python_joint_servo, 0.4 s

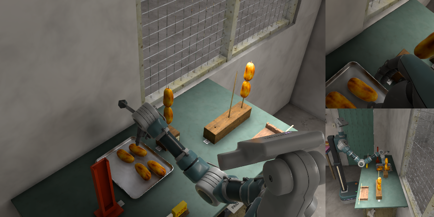R joints 39 15 -2 83 -9 -104 79, 639 -312 948, 22 23 -95, 14 -97 -21, 41, tips 15 18 125, 24 75 126, 7 74 126, -10 40 66, -21 39 60. Torso joints 744. Base. Camera 20 372 1930, 45 -59 -67, -80 -60 0
arm.servo_j([0.680, 0.263, -0.043, 1.451, -0.154, -1.820, 1.378])
arm.gripper.move(0.041)
arm.move_thumb(0.015, 0.018, 0.125)
arm.move_index(0.024, 0.075, 0.126)
arm.move_middle(0.007, 0.074, 0.126)
arm.move_ring(-0.010, 0.040, 0.066)
arm.move_little(-0.021, 0.039, 0.060)
torso.move(0.744)
base.move(0.000, 0.000, 0.000)

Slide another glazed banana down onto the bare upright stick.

arm.servo_j([0.833, 0.219, -0.127, 1.102, -0.263, -1.790, 1.447])
arm.move_ring(-0.010, 0.040, 0.065)
